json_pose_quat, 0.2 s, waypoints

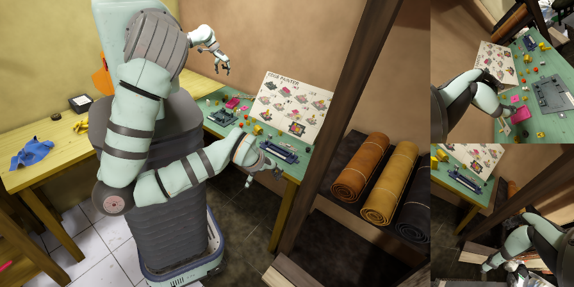R 240 -321 197, 0 0 -100, 100 0 0, 81, tips 13 -10 103, 18 89 104, 3 90 105. L 418 373 236, 0 0 -100, -73 69 0, 28, tips 13 -11 104, 13 -67 105, 5 -37 62. Base. Camera -65 -694 725, 29 71 -64, 92 -38 0
{"right": {"position": [0.240, -0.321, 0.197], "rotation": [0.001, -0.707, -0.707, 0.000], "gripper": 0.081, "thumb": [0.013, -0.010, 0.103], "index": [0.018, 0.089, 0.104], "middle": [0.003, 0.090, 0.105]}, "left": {"position": [0.418, 0.373, 0.236], "rotation": [0.001, 0.395, -0.919, 0.001], "gripper": 0.028, "thumb": [0.013, -0.011, 0.104], "index": [0.013, -0.067, 0.105], "middle": [0.005, -0.037, 0.062]}, "base": [0.000, 0.000, 0.000]}

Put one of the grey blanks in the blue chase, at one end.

{"right": {"position": [0.241, -0.321, 0.196]}, "left": {"position": [0.419, 0.373, 0.236]}, "base": [-0.007, 0.004, -0.127]}
